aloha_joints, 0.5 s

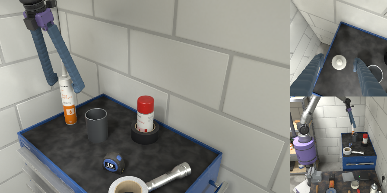R joints 17 30 97 -5 38 17, 788 -254 192, 23 -13 -97, -50 -87 -1, 109. Torso joints 286. Camera -143 -500 650, 87 -7 -49, -7 -100 2
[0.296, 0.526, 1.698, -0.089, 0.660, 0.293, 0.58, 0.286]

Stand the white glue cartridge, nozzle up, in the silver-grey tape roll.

[0.295, 0.525, 1.698, -0.090, 0.662, 0.294, 0.07, 0.286]
